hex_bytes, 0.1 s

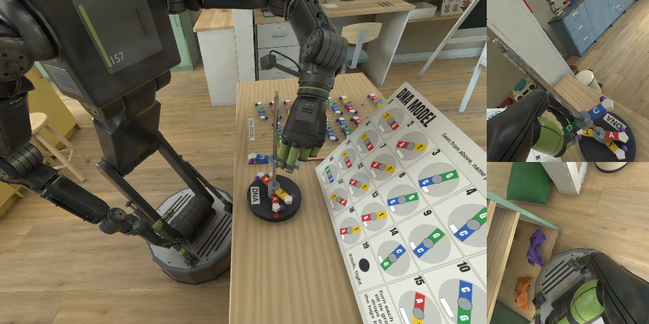R -329 762 420, 54 48 69, 12 77 -63, 96, tips 15 -12 123, 21 106 124, 4 106 125, -13 107 122, -28 104 102. L 70 352 341, -10 99 -1, 33 4 94, 11, tips 15 -35 123, 23 -61 125, 6 -60 125, -10 -43 56, -22 -42 51. Base. Camera 1307, -6 71 70, 100 8 0

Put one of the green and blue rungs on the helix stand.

8008008008008008000008008008008008008008008008008008008008008008007E980B8F37F681681AFFF800800800800800800800800800800800800800800800800800800
